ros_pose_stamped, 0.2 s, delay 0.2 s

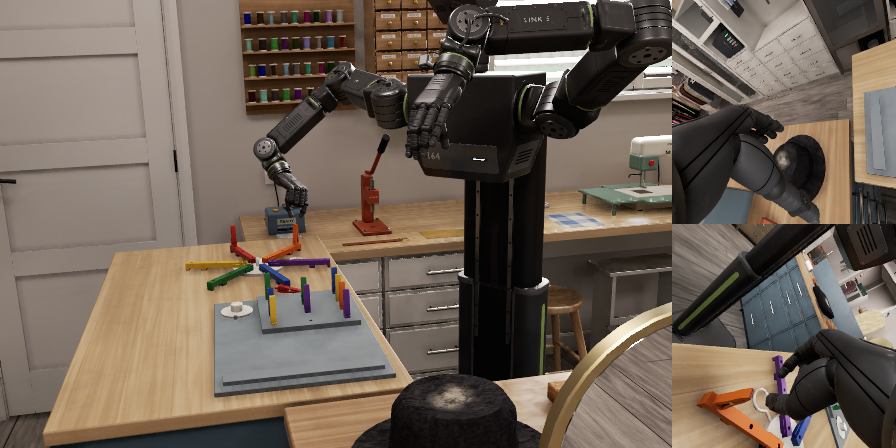R 110 -516 113, 23 13 -96, -7 99 11, 11, tips 12 23 104, 13 56 105, 6 36 58, -8 34 51, -18 33 47. L 537 183 396, 0 0 -100, -100 0 0, 81, tips 13 10 103, 18 -89 104, 3 -90 105, -11 -90 102, -24 -88 86. Base. Camera 1495 783 557, -74 -62 -24, -63 77 -4
right_pose: {position: {x: 0.1099, y: -0.5162, z: 0.1129}, orientation: {x: -0.029, y: 0.991, z: 0.061, w: 0.119}}
right_gripper: {position: 0.0112}
right_thumb: {thumb_x: 0.0120, thumb_y: 0.0226, thumb_z: 0.1043}
right_index: {index_x: 0.0130, index_y: 0.0562, index_z: 0.1055}
right_middle: {middle_x: 0.0057, middle_y: 0.0365, middle_z: 0.0577}
right_ring: {ring_x: -0.0082, ring_y: 0.0335, ring_z: 0.0511}
right_little: {little_x: -0.0180, little_y: 0.0334, little_z: 0.0468}
left_pose: {position: {x: 0.5375, y: 0.1829, z: 0.3957}, orientation: {x: 0.707, y: -0.707, z: -0.001, w: 0.000}}
left_gripper: {position: 0.0806}
left_thumb: {thumb_x: 0.0126, thumb_y: 0.0104, thumb_z: 0.1033}
left_index: {index_x: 0.0177, index_y: -0.0890, index_z: 0.1043}
left_middle: {middle_x: 0.0033, middle_y: -0.0895, middle_z: 0.1052}
left_ring: {ring_x: -0.0105, ring_y: -0.0901, ring_z: 0.1021}
left_little: {little_x: -0.0237, little_y: -0.0879, little_z: 0.0857}
base: {forward: 0.0000, left: 0.0000, turn_left: 0.000}

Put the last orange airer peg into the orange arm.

right_pose: {position: {x: 0.1783, y: -0.4243, z: 0.1153}, orientation: {x: -0.116, y: 0.984, z: 0.074, w: 0.116}}
right_gripper: {position: 0.0115}
right_thumb: {thumb_x: 0.0117, thumb_y: 0.0228, thumb_z: 0.1042}
right_index: {index_x: 0.0129, index_y: 0.0560, index_z: 0.1054}
right_middle: {middle_x: 0.0057, middle_y: 0.0361, middle_z: 0.0604}
right_ring: {ring_x: -0.0082, ring_y: 0.0335, ring_z: 0.0555}
right_little: {little_x: -0.0181, little_y: 0.0336, little_z: 0.0482}
left_pose: {position: {x: 0.5380, y: 0.1828, z: 0.3952}, orientation: {x: 0.707, y: -0.707, z: -0.001, w: 0.001}}
